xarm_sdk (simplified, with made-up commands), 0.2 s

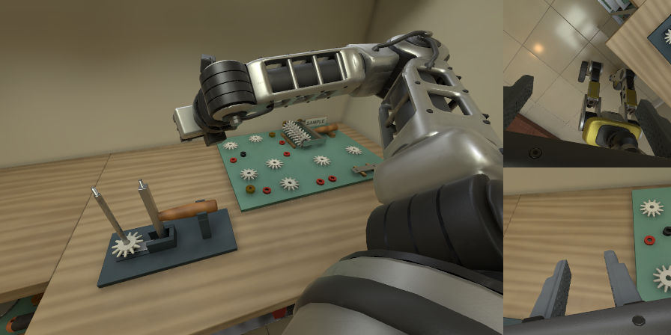R 468 -271 1065, 76 -19 -62, -24 -97 0, 37. L 366 233 1301, 0 0 -100, 0 -100 0, 110. Base. Head -46 37. Camera 101 -63 1271, 56 -57 -60, -72 -70 0
right.set_servo_cartesian([468.5, -271.0, 1065.0, -179.6, -51.7, -14.3])
right.set_gripper_position(287)
left.set_servo_cartesian([365.6, 233.0, 1300.6, 179.9, 0.0, 0.1])
left.set_gripper_position(850)
base.move(0.0, 0.0, 0.0)
head.move(-45.7, 36.6)

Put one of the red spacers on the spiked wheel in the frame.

right.set_servo_cartesian([463.5, -330.3, 1042.0, -179.7, -51.7, -14.3])
left.set_servo_cartesian([365.3, 233.3, 1300.6, 180.0, 0.0, 0.1])
base.move(-0.1, 0.0, 0.0)
